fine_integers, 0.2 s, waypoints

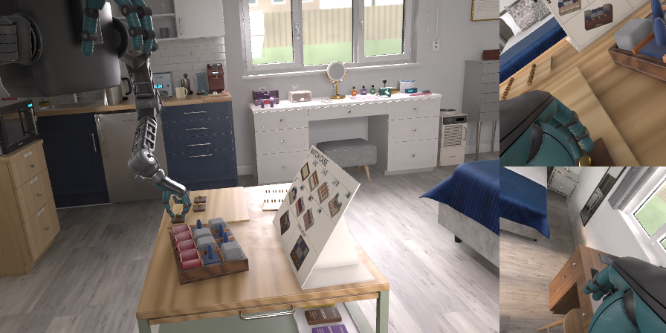R 598 -448 606, 0 0 -100, 100 0 0, 96, tips 15 -12 123, 21 106 124, 4 106 125, -13 107 122. L 188 193 36, 1 -3 -100, -88 -48 1, 22, tips 15 -28 124, 24 -65 125, 7 -66 125, -10 -40 66. Base. Camera 1032 -936 590, -42 87 -28, 91 41 -7
59786,-44779,60644,-22176,-22217,-7,9600,1497,-1203,12307,2111,10564,12424,396,10632,12533,-1253,10668,12163,18778,19258,3649,26854,-15954,302,2196,1490,-2840,12432,2420,-6511,12545,665,-6562,12513,-984,-4038,6577,0,0,0

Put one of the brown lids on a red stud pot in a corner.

59788,-44778,60645,-22211,-22215,-6,9600,1492,-1200,12307,2112,10562,12425,393,10631,12533,-1256,10666,12164,18797,19293,3721,26907,-15807,327,985,1496,-3478,12436,2325,-5711,12554,666,-5857,12520,-985,-4062,6614,5,7,-7
